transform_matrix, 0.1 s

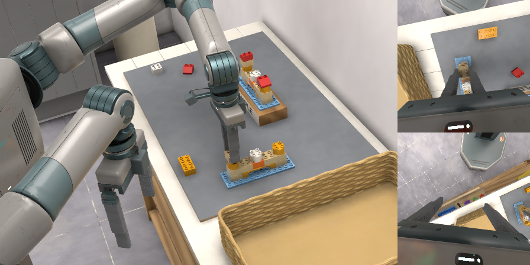R 494 -169 1039, 0 0 -100, 0 100 0, 128. L 562 266 837, 0 0 -100, -56 83 0, 30. Base. Camera 967 -985 1931, -29 74 -61, 95 27 -13
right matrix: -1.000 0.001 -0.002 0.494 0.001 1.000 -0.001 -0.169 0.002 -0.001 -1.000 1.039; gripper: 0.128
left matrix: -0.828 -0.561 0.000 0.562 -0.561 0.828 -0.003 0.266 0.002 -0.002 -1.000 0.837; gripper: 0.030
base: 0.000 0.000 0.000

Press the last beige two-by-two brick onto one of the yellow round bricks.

right matrix: -1.000 0.001 -0.001 0.494 0.001 1.000 0.000 -0.169 0.001 0.000 -1.000 1.039
left matrix: -0.828 -0.561 0.000 0.562 -0.561 0.828 -0.002 0.266 0.002 -0.002 -1.000 0.833; gripper: 0.000
